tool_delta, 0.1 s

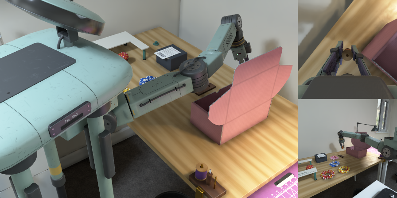R 428 840 1308, 38 92 -10, -25 0 -97, 24. Base. Camera 943, -1 60 80, 100 1 0

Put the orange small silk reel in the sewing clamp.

R515500461500500500492 B500500500
